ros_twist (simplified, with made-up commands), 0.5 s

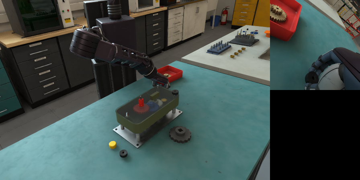R 313 113 28, 0 0 -100, 15 99 0, 20, tips 13 24 104, 20 55 106, 5 57 105, -8 34 53, -18 32 48. Camera 1030 -274 518, -81 29 -51, 37 93 -6

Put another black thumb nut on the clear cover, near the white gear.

twist: {linear: {x: 0.065, y: -0.046, z: 0.159}, angular: {x: 0.00, y: 0.00, z: 0.08}}
gripper: {position: 0.005}
thumb: {thumb_x: 0.000, thumb_y: 0.006, thumb_z: -0.002}
index: {index_x: 0.000, index_y: -0.003, index_z: -0.002}
middle: {middle_x: 0.000, middle_y: -0.004, middle_z: -0.002}
ring: {ring_x: 0.000, ring_y: 0.000, ring_z: -0.007}
little: {little_x: 0.001, little_y: 0.000, little_z: -0.005}
